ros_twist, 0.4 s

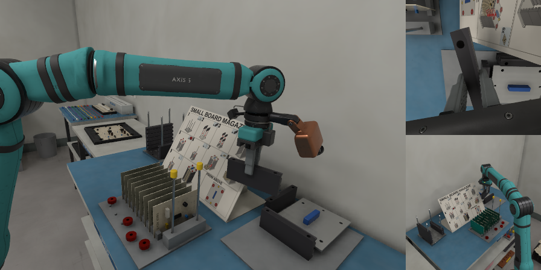R 634 -458 188, 0 0 -100, 100 7 0, 20. Base. Camera 120 -718 463, 72 61 -32, 66 -75 4

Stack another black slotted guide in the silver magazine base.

twist: {linear: {x: 0.045, y: 0.229, z: 0.114}, angular: {x: -0.02, y: 0.01, z: 0.63}}
gripper: {position: 0.010}
cmd_vel: {linear: {x: 0.000, y: 0.000}, angular: {z: 0.000}}
